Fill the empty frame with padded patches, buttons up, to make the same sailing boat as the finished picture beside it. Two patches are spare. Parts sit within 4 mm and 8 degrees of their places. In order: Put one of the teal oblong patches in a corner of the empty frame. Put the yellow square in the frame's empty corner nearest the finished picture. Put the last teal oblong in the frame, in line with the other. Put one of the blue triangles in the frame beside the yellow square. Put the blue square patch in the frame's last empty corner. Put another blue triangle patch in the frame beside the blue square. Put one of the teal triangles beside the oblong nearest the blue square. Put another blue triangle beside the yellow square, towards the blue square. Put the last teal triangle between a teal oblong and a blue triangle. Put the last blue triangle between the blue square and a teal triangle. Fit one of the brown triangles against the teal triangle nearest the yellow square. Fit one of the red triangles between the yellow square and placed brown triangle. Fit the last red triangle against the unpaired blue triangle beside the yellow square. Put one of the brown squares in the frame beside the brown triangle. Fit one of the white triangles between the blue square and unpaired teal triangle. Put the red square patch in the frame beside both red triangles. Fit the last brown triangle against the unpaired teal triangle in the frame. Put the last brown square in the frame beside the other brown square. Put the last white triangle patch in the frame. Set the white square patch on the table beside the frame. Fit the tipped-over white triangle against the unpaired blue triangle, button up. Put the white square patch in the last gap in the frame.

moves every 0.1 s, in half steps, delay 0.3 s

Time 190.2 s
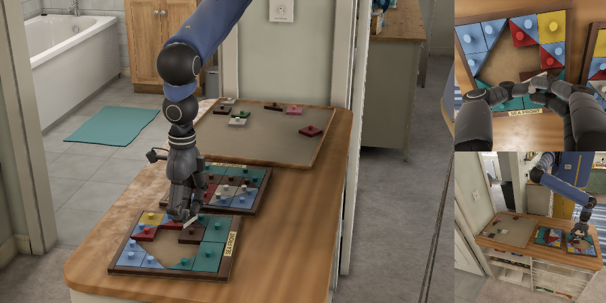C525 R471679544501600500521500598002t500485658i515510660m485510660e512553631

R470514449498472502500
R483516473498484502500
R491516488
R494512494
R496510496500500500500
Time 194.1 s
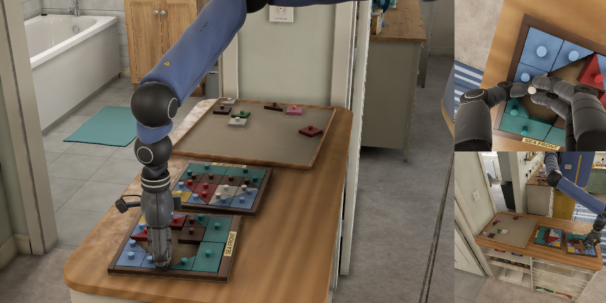C525 R462690525500600499487501599013t500481658i515517659m485516659e509559607

R511470519500506500500t500501500i500499500m500499500
R520474539500512498500
R533484566500518498500t500501499
R544492584500522498500
R556500601500526498500
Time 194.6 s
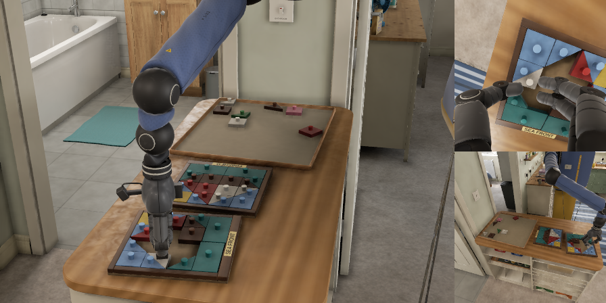C525 R464682528499600499490501600023t500476659i515522660m485522660e510554615

R559502607500530498500e536488644
R561504609500530498500
R561504611502530498500
R561506611502530498500
R561506611500530498500
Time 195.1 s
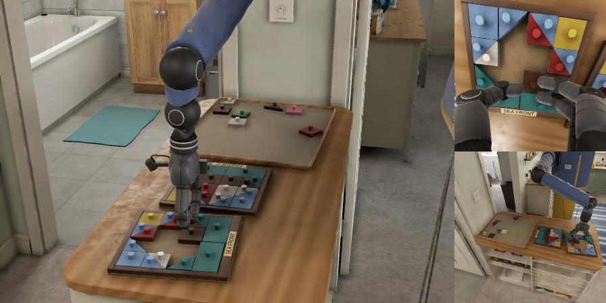C525 R476680551499600499511501599022t500477658i515522660m485522660e515552640

R563506611500532496500
R563504611500530496500e580494632
R561504611500530498500e587492626
R561504611502530498500
R561504611502530498500
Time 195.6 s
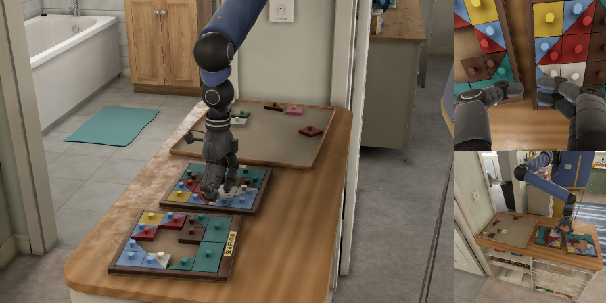C525 R496680585499600499542501591022t500477658i515522660m485522660e533552677

R559504611500530498500
R559502611500530498500
R561504611502530498500e627494610
R561504609502530498500e636492606
R561502609500530498500e648496601
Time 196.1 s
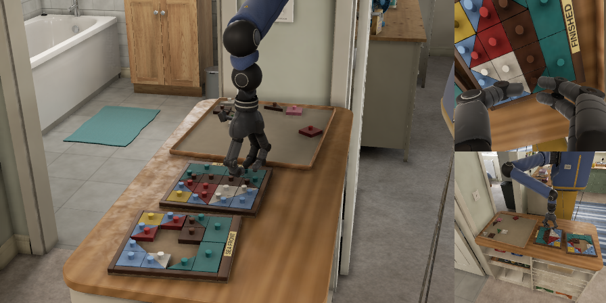C525 R514680616499600499566501575022t500477658i515522660m485522660e557552705

R561502609500530498500e656498595
R561504609502530498500e658504585
R561504611502530498500e665506575
R563504611502530498500e669502567
R561502611500530500500e676500556
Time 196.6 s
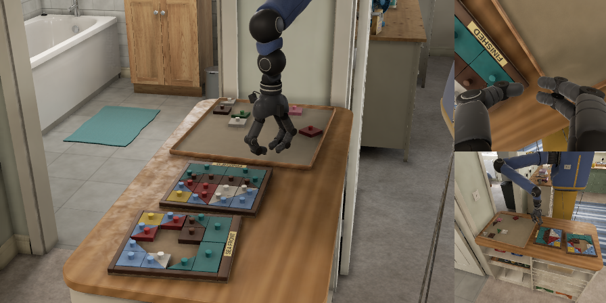C525 R532680647499600499585501553022t500477658i515522660m485522660e589551726

R559502609500530500500
R559504609502530498500
R559504607502530498500
R554506598502528500500
R548508588500524500500
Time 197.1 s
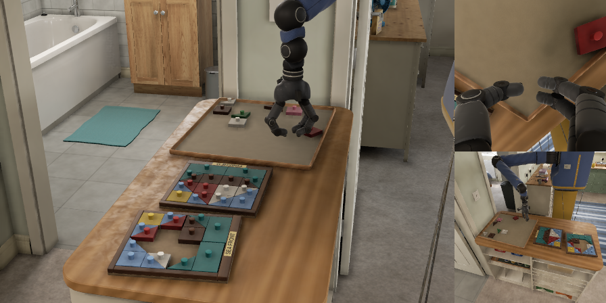C525 R550680677499600499596501527022t500477658i515522660m485522660e627552738

R535510568500518498500
R524510547502514498500
R511512524
R502512510502504500500
R498508502
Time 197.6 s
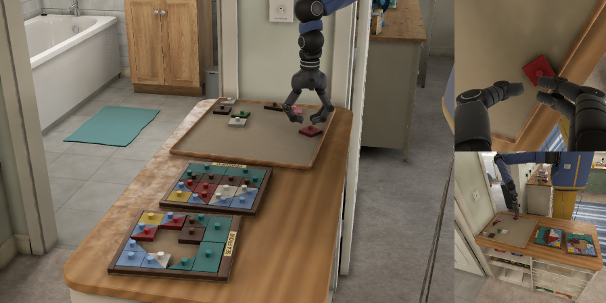C525 R563681701500600499600501505022t500477658i515522660m485522660e651553740

R498506500
hold
hold
hold
hold
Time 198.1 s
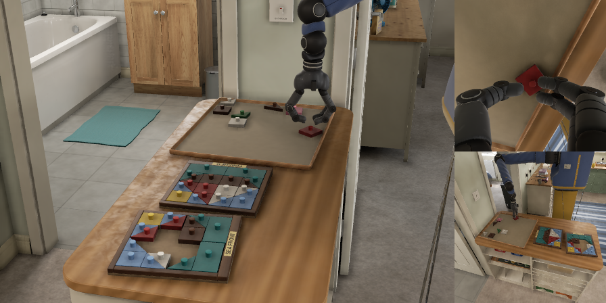C525 R565683704499600500600501501022t500477658i515522660m485522660e653553740

hold
R496500494
hold
R496500496
hold
hold
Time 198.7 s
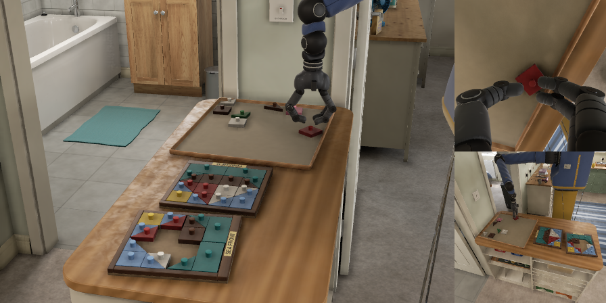C525 R565683704499600501600501502022t500477658i515522660m485522660e653553740

R498510498t500503500i500495500m500496500
R500520498t500504500m500495500
R498528498t500504500i500495500m500495500
R498530498500498500500t500503500i500495500m500495500
R496524498t500503500i500495500m500495500
R498518496t500503500i500495500m500495500
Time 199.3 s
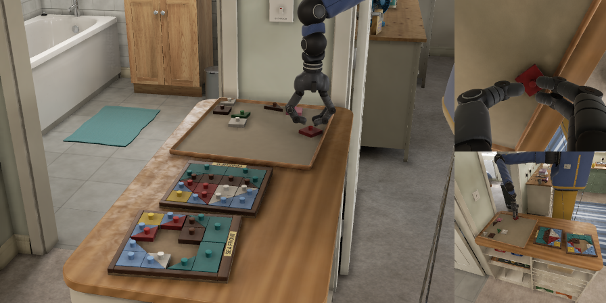C525 R565685704499600501600501502017t500479658i515518660m485519660e652554740

R498510496t500504500i500495500m500495500
Rt500504500i500495500m500495500
Rt500499500i500495500m500495500
Rt500500499i500500499m500500499
Rt500502498i500499499m500500499
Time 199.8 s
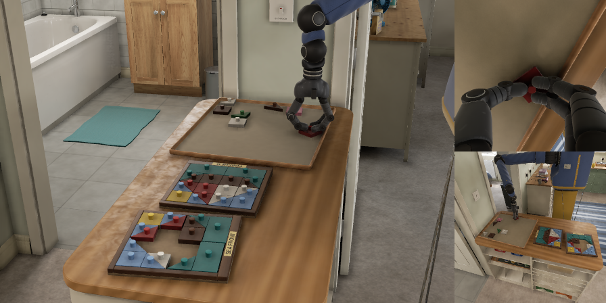C525 R565689704499600501600501502004t500485659i515511660m485511660e650554740

hold
Rt500503499i500498500m500499500
hold
R496502498
R498494498
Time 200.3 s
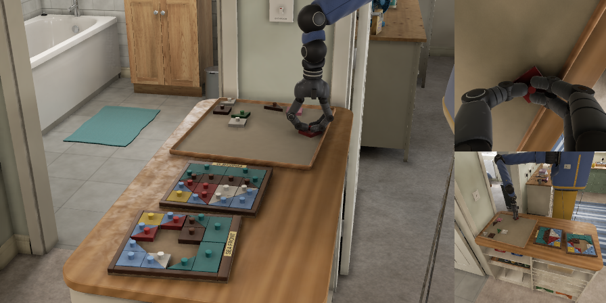C525 R565690704499600501600501502002t500485658i515509659m485510659e650554740

R498484496
R496472494
R492466490500502500500
R483466475500504498500
R470472457500506498500
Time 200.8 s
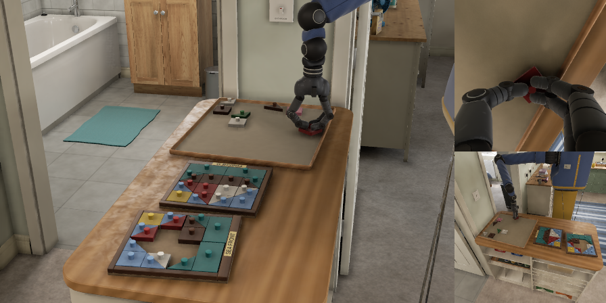C525 R565686704499600501600501503002t500485658i515509660m485510660e652554740

R451480432500510498500
R440490411498514498500e432490499
R428498399498516500500e410488490
R423500393500518500500e401492486
R425502387500518498500
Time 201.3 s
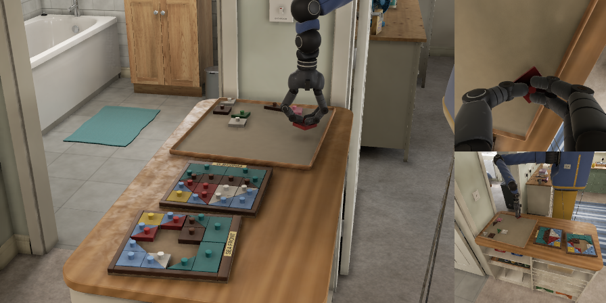C525 R558679692499600500600501496002t500485658i515509660m485510660e643553740

R425502387500518500500
R425502387498518500500
R425500387498518500500
R425500387500518500500e406502458
R425502387500518500500e408500452
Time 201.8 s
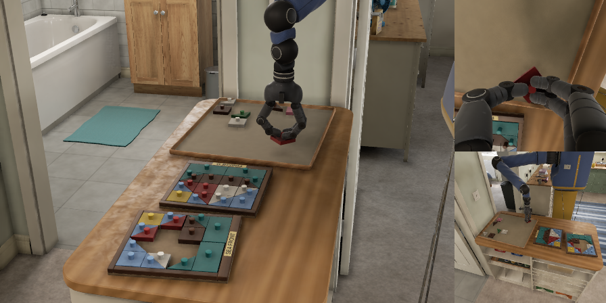C525 R535679660500600501597500477002t500485658i515509660m485510660e598552730

R423502387498518500500e416506448
R425504389498518500500e422508447
R423502389500518502500
R425504391500518500500
R423500391500518500500
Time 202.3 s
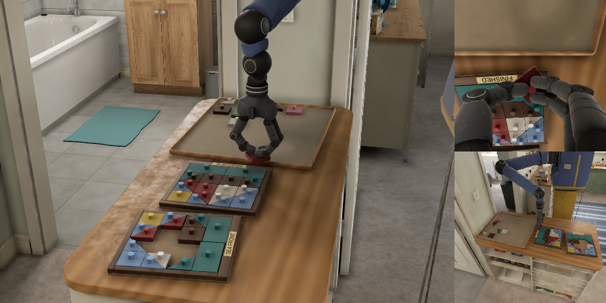C525 R515679629500600500592500461002t500485658i515509660m485510660e563552710

R425504389498518500500e437510431
R425504389498518502500e441508429
R421502388500518502500
R425506389500516502500
R423500389500518502500
